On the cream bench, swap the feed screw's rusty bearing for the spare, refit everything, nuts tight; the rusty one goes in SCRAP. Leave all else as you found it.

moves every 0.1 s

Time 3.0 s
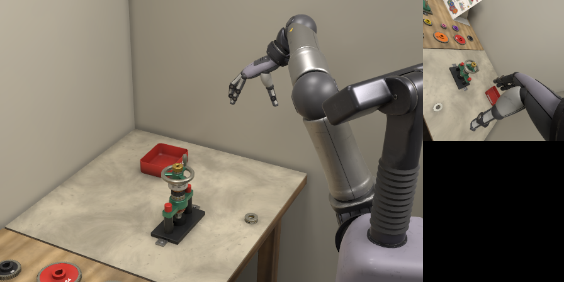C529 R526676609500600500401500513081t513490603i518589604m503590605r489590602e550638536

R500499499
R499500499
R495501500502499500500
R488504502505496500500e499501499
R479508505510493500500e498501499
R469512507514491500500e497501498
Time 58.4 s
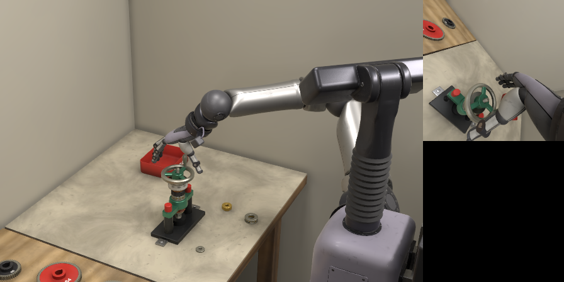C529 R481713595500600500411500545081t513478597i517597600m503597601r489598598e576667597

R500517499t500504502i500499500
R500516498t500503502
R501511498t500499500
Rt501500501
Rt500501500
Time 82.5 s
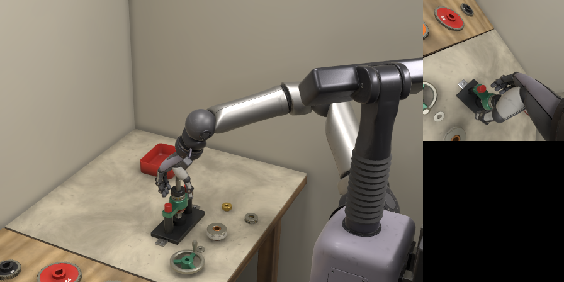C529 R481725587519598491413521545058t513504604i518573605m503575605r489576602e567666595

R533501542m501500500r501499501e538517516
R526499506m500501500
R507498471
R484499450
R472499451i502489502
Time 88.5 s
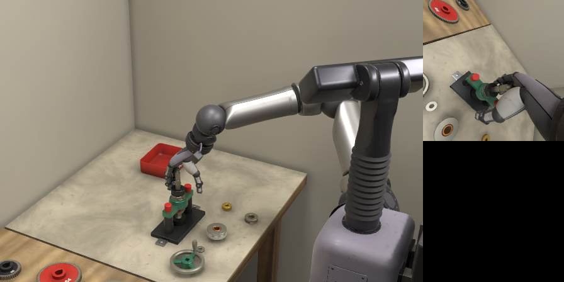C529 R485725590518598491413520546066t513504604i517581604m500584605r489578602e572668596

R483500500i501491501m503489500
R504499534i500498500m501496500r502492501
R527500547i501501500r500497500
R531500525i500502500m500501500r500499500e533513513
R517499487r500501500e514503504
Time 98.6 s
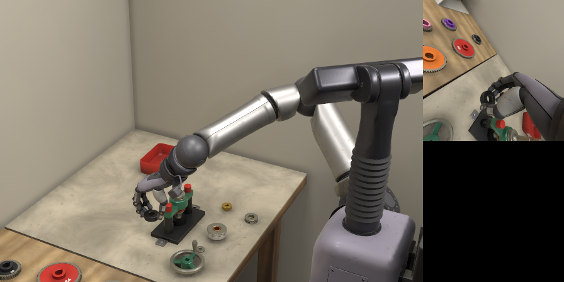C529 R467728564501600501407500536027t512519604i518559606m503559605r489553602e556662587

R497558489499496501500
R499551493i499487496
R500544496500498500500
R500535498t502513497i499491497m501495498
R500527498
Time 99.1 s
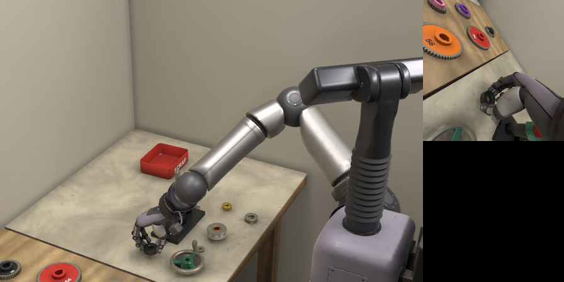C529 R467748562500600500405500533028t512519604i518558605m503559605r489553602e548668587

R500517499i499491498
hold
hold
hold
hold
Rt500507499i500495499m500498499
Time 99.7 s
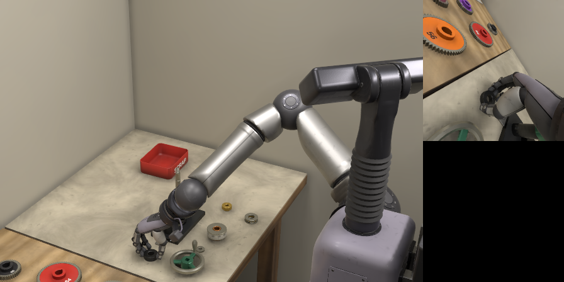C529 R467752562500600500405500533028t513519604i517559605m504559605r489553602e546670587

Rt500501500i500499500m500499500
Rt500499500i500502500m500502500r500502500
Rt500498500i500503500m500503500r500503500
Rt500497500i500504500m500504500r500505500
R500500499t500492500i500508500m500508500r500512500
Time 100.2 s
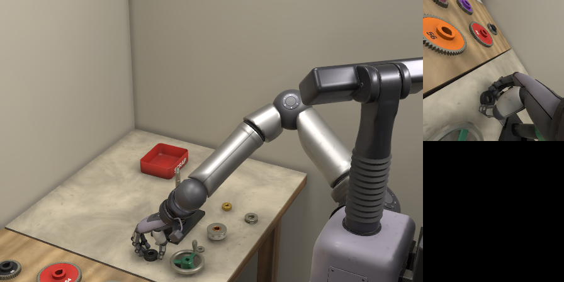C529 R467752562500600500405500533035t512515605i518562606m503563605r489557602e546670587

Rt500494500m500506500r500512500
Rr500510500
hold
hold
R501493499e503500502
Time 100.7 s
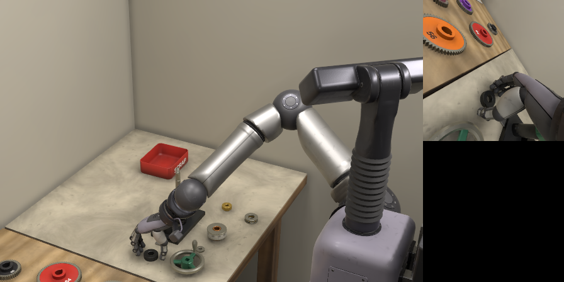C529 R467752562500600500405500533046t512510604i518568606m503568605r489569602e546670587

R501481499
R501466501500501500500
R502453504500502500500
R505444510500503500500e525481502
R509439517500504500500e531483505
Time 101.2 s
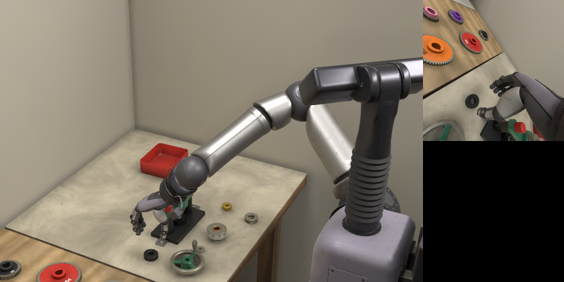C529 R468736565500600500406500535046t512510604i518568606m503568605r489569602e552665587

R513439527500505500500e535487508
R517442534500505500500e537491510
R520448541500505500500e538496512
R522454547500505500500e538501513
R523466550500505499500e535507513
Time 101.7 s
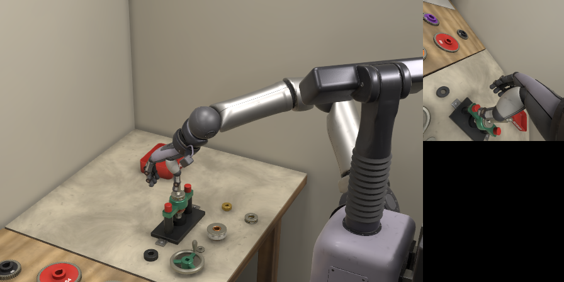C529 R475713581500600500409500542046t512510604i518568606m503568605r489569602e568662592

R524481551500505499500e532512514
R520503541
R512527525
R505542510
R501546501
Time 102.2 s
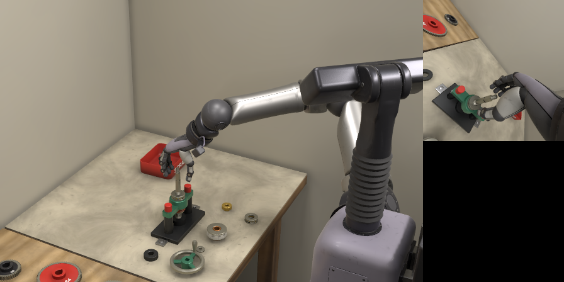C529 R481719594500600500411500545046t512510604i518569606m503568605r489569602e576667597

R500540499
R500532499
R501522499
hold
R500504498
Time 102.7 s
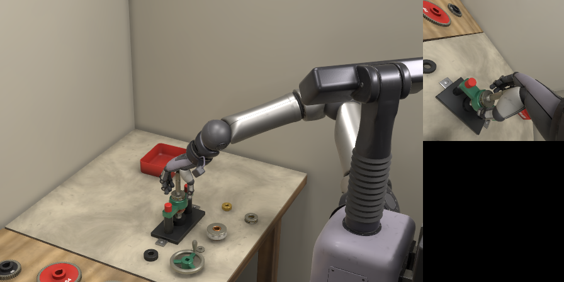C529 R481730594501600500411501545046t512510604i518569606m503568605r489569602e575670598

hold
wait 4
R500500499
Re501504502
hold
hold
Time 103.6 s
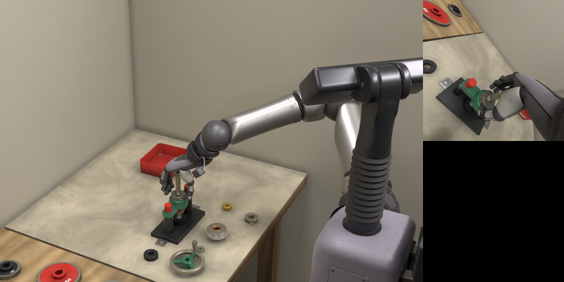C529 R481731594500600500411500545046t512510604i518568606m503568605r489569602e575671598

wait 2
Rt500509500i500492500m500492500r500492500
Rt500513500i500488500m500488500r500488500
Rt500512500i500488500m500488500r500488500
Rt500503500i500497500m500499500r500494500
Rt501509498i500496499m500499499
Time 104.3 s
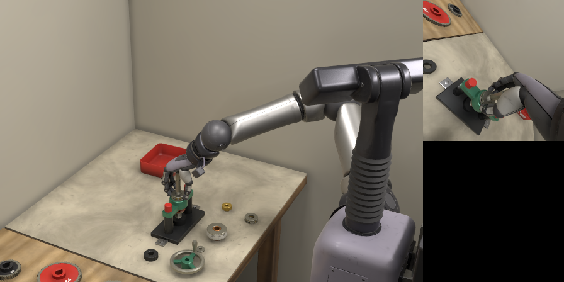C529 R481731594500600500411500545029t512518605i518560606m503560606r489557602e575671599

Rt502517495i500492497m500497498r500499500
Rt502520494i499490497m500495498
Rt501520494i499487496m500492498
Rt500513497i499490498m500494499r500498500
Rr500498500
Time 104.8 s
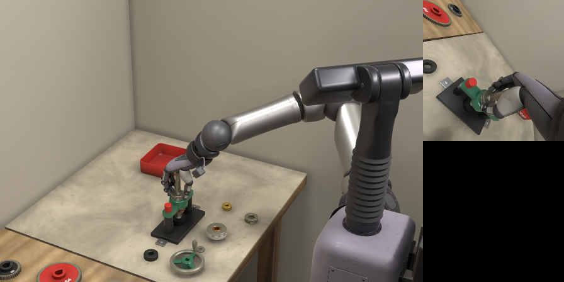C529 R481731594501600500411501545027t513520604i517560605m503560605r489555602e575671599

hold
hold
R500494499
R500483499
R500473499
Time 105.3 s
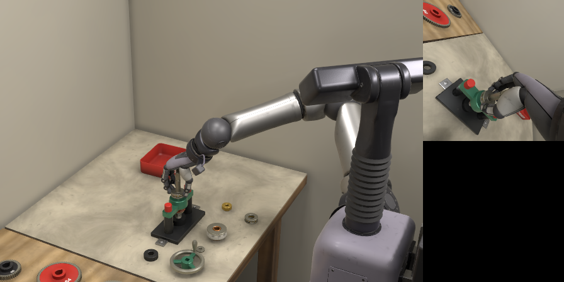C529 R481728594501600500411501545028t513520604i517560605m503560605r489554602e575670598

R500466499
R500464498t501515496m501494498
R500464498t501517496i500489498
R500463499t501518495i500488497m501493498
R500463499t501519495i500487497e502493496
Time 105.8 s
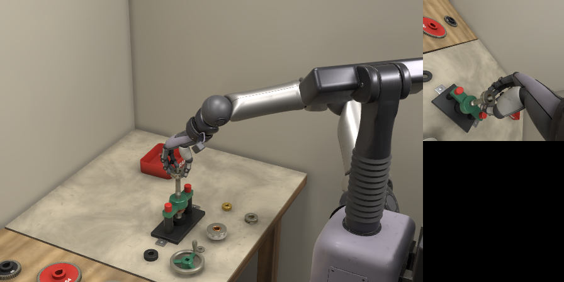C529 R481713594500600500411500545027t512520604i518559606m504560605r489554602e577666596

R495465496
R487466490500499500500
R475475481500498500500
R461489471500497500500
R453508466501496500500
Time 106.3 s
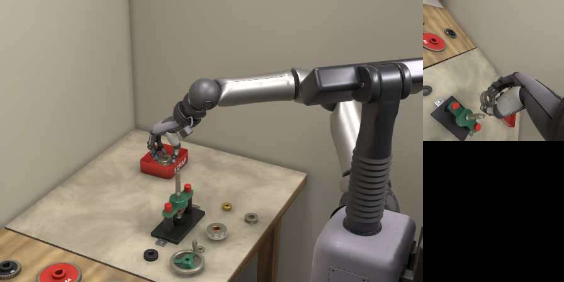C529 R472703588501600500410501543027t512520604i519559606m504560605r489554602e570661592

R451526465501495500500e451501484
R457542469500495501500
R465553474500495501500
R473560480500496501500
R481564484500496501500t503520494e471521496
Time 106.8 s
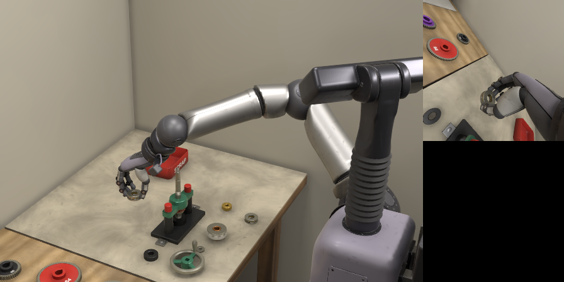C529 R456723577500600500407500537027t512520604i519559606m504560605r489554602e551663586

R487563489500496500500e477522499
R493559493500496500500e481522501
R497551496500497500500e485519501
R499543497e488517501
R500534498
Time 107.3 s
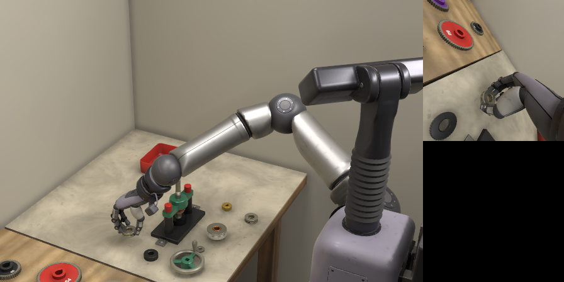C529 R453746575501600500406501533027t513520604i519559606m504560605r489554602e543672586

R501526498
R501518499
hold
hold
hold
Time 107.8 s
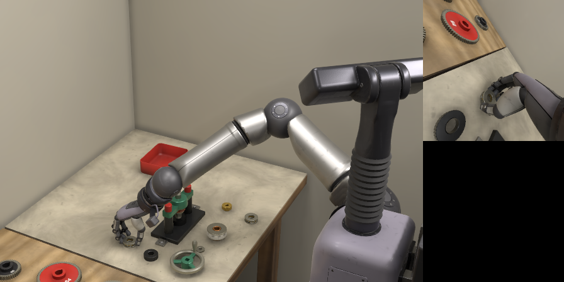C529 R453752575500600500406500533027t513520604i519559606m504560605r489554602e541675586

hold
Rt501510498i499494499m500496499
Rt500499500i500499500m500499500
Rt500498500i500501500m500502500r500502500
Rt500498500i500503500m500503500r500503500
Rt500498500i500504500m500505500r500505500
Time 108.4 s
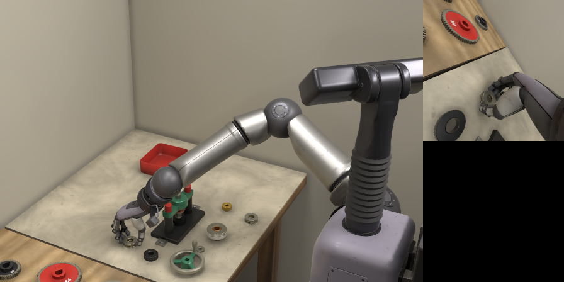C529 R453752575500600500406500533032t513517604i518562606m504562606r489556602e541675586

Rt500493500i500508500m500508500r500512500
Rt500487500i500513500m500513500r500516500
Rm500510500r500514500
Rr500510500
hold
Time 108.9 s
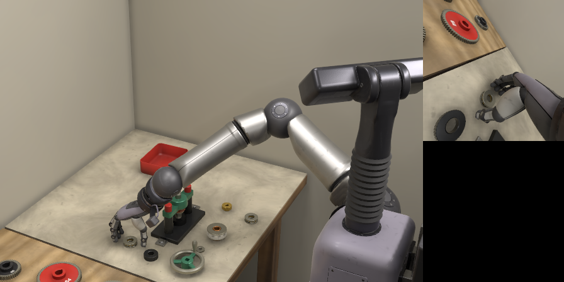C529 R453752575500600500406500533058t513505605i518575606m503575606r489574602e541675586

R500493499i499500500
R500482499499500501500
R502468500497501502500
R505455503494502503500i500500499
R512446508491503504500e531488515
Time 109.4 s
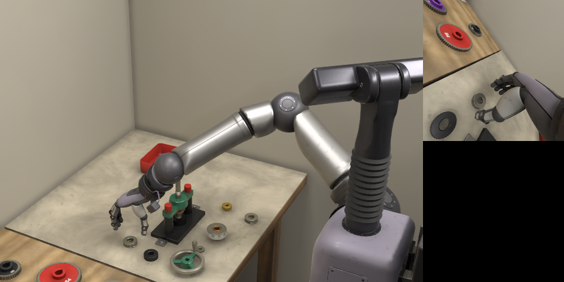C529 R454741575498600496406500534058t513504604i518574606m503575606r489575602e544672587

R519441513488504505500
R528442519487505505500
R535446525487505505500
R541453529486505506500
R546460532486505506500e562515524
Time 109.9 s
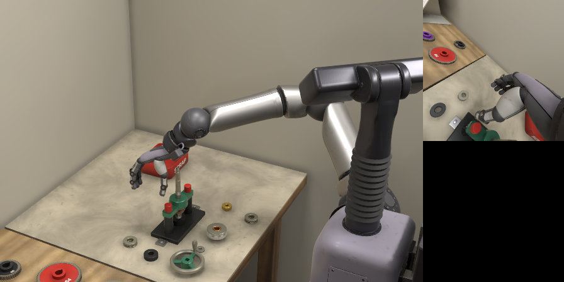C529 R467719585489597478409499541059t513504604i518575605m503575606r489575602e565669596

R547474532487504505500e559523521
R544491530488504504500e553529518
R534513523491503503500
R520532513
R508543505
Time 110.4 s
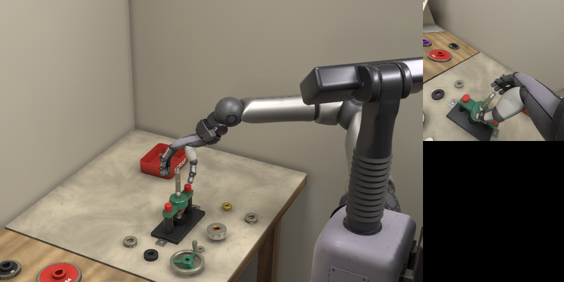C529 R482720595482592465411500545059t513504604i518575605m503575606r489575602e585679603

R502544501
R500538499
R501532499
R501522499
R500512499
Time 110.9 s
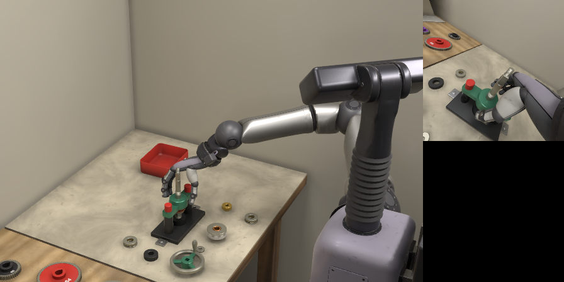C529 R482734595483592465411500545059t513504604i518575605m503575606r489575602e585683604

hold
hold
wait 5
Rt500509500i500490500m500492499r500492500
Rt500512500i500487500m500488499r500488500
Rt500512500i500487500m500488500r500488500
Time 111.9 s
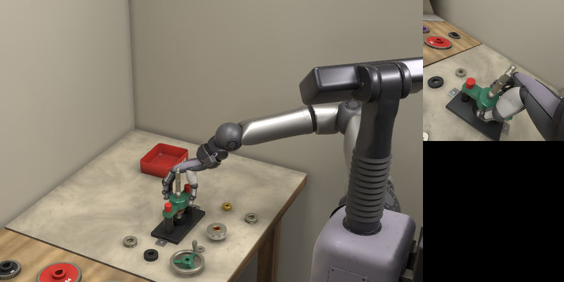C529 R482735595483592465411500545046t513510605i518567605m504569605r489569602e584683604

Rt500511500i500488500m500488500r500488500
Rt500504500i500497500m500501500r500496500
Rt501518496i499490498m500498498
Rt503532490i499484495m500494497
Rt503534489i499481495m500491498
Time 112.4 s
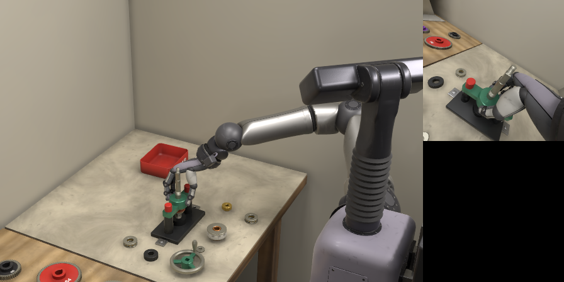C529 R482735595483592465411500545038t513515604i518565605m503565605r489561602e584683604

Rt503534488i499477494m500488498r500499500
Rm501487497r500497500
hold
Rm501488497
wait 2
R500493499
R500487499
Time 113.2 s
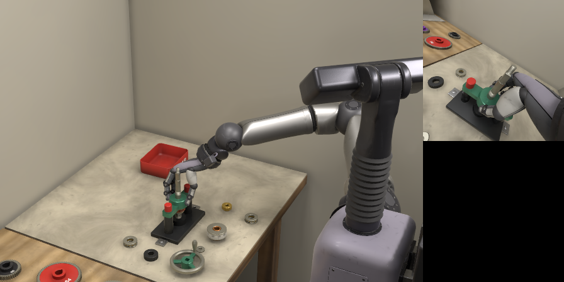C529 R482735595483592465411500545037t513515605i518565605m503565605r489558602e585683604

R500478499
R500470499
R500464499
R500463499
R500463499e501494498
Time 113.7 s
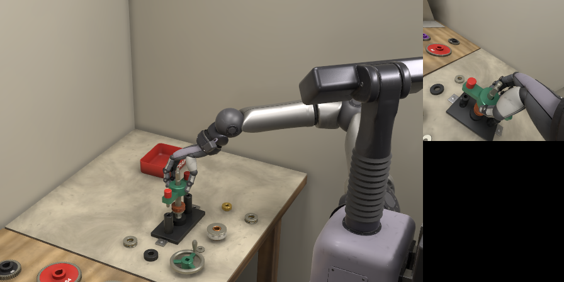C529 R482724595483592465411500545037t512515605i518565605m503565605r489558603e585680603

R500464499
R500464499
R500464498
R500464498
R501465500
